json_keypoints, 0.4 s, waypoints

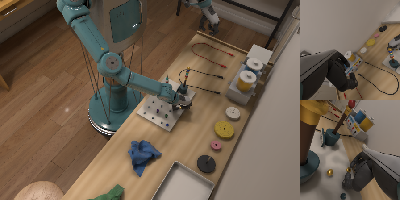R 554 -36 8, 2 4 -100, 62 78 4, 12, tips 17 28 106, 17 66 108, 7 44 74. L 458 231 304, 0 0 -100, -100 0 0, 12, tips 17 -28 107, 18 -66 108, 6 -43 74. Base. Camera 891 -759 1133, -36 47 -81, 75 66 5
{"right": {"points": [551.0, -40.1, 127.8, 544.2, -48.2, 7.3, 563.8, -23.6, 8.6], "thumb": [17.1, 28.0, 106.2], "index": [17.4, 65.6, 108.1], "middle": [6.5, 43.5, 73.7]}, "left": {"points": [458.5, 230.9, 424.3, 442.5, 230.9, 304.3, 474.4, 231.0, 304.3], "thumb": [17.4, -27.7, 106.6], "index": [17.5, -65.7, 107.6], "middle": [6.4, -43.3, 74.4]}, "base": [0.0, 0.0, 0.000]}

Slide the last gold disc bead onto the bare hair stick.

{"right": {"points": [550.7, -40.0, 126.2, 546.0, -45.2, 5.7, 561.2, -26.2, 6.8], "thumb": [18.2, 33.1, 106.1], "index": [18.2, 59.4, 108.0], "middle": [6.5, 43.9, 73.3]}, "left": {"points": [459.0, 231.0, 424.1, 443.0, 231.0, 304.1, 474.8, 231.1, 304.1], "thumb": [16.9, -27.5, 105.9], "index": [17.5, -65.8, 107.4], "middle": [6.3, -43.3, 74.6]}, "base": [-0.2, 0.1, 0.000]}
